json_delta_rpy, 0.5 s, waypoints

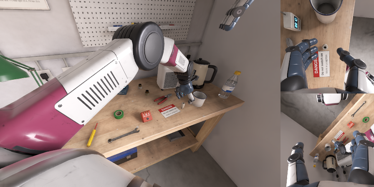R 453 -99 1378, 0 0 -100, 0 100 0, 126, tips 0 -75 145, 23 74 147, 0 74 147, -23 74 147. L 705 -26 976, 26 -26 -93, -71 -71 0, 51, tips 0 35 145, 23 -34 146, 0 -34 146, -23 -34 146. Camera 144 36 1382, 73 33 -60, 41 -91 0

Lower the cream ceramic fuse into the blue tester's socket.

{"right": {"position": {"x": 0.2, "y": -0.2, "z": 0.0}}, "left": {"position": {"x": 2.3, "y": 2.1, "z": -25.6}, "rotation": {"roll": 0.0, "pitch": -0.2, "yaw": 0.0}, "grip": 0.33, "thumb": {"thumb_x": 0.0, "thumb_y": -5.0, "thumb_z": 0.0}, "index": {"index_x": 0.0, "index_y": 5.0, "index_z": 0.0}, "middle": {"middle_x": 0.0, "middle_y": 5.0, "middle_z": 0.0}, "ring": {"ring_x": 0.0, "ring_y": 5.0, "ring_z": 0.0}}}
